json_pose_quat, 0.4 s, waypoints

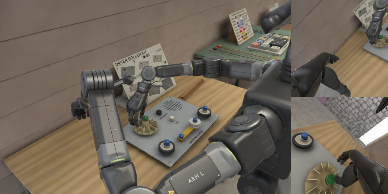R 521 76 99, 0 0 -100, -13 99 0, 43, tips 9 20 123, 24 78 125, 6 78 125, -10 40 66, -21 39 59. L 439 381 304, 0 -1 -100, -97 25 0, 96, tips 15 12 123, 21 -106 124, 4 -106 125, -13 -107 122, -28 -104 102. Base. Camera -80 734 774, 55 -65 -52, -76 -65 -1
{"right": {"position": [0.521, 0.076, 0.099], "rotation": [0.001, -0.067, 0.998, 0.001], "gripper": 0.043, "thumb": [0.009, 0.020, 0.123], "index": [0.024, 0.078, 0.125], "middle": [0.006, 0.078, 0.125], "ring": [-0.010, 0.040, 0.066], "little": [-0.021, 0.039, 0.059]}, "left": {"position": [0.439, 0.381, 0.304], "rotation": [0.003, 0.613, -0.790, 0.001], "gripper": 0.096, "thumb": [0.015, 0.012, 0.123], "index": [0.021, -0.106, 0.124], "middle": [0.004, -0.106, 0.125], "ring": [-0.013, -0.107, 0.122], "little": [-0.028, -0.104, 0.102]}, "base": [0.000, 0.000, 0.000]}

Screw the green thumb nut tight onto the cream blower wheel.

{"right": {"position": [0.518, 0.064, 0.096], "rotation": [0.001, -0.085, 0.996, -0.002], "gripper": 0.059, "thumb": [0.019, 0.004, 0.125]}, "left": {"position": [0.439, 0.380, 0.304]}}
